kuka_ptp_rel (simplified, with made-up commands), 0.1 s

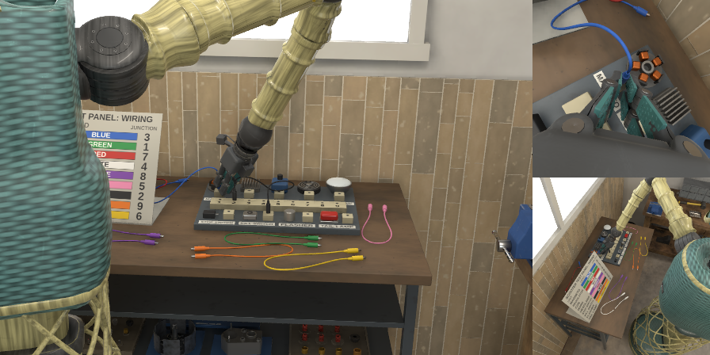R joints 130 61 -2 113 132 -4 141, 623 -484 61, 49 30 -81, 53 -85 0, 11. Torso joints 845. Base. Camera -1227 -275 775, 92 -16 -35, -17 -99 2

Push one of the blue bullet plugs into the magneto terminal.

PTP_REL {A1 -0.05, A2 0.12, A3 0.08, A4 -0.11, A5 -0.06, A6 0.11, A7 -0.05}
GRIP(0.0)
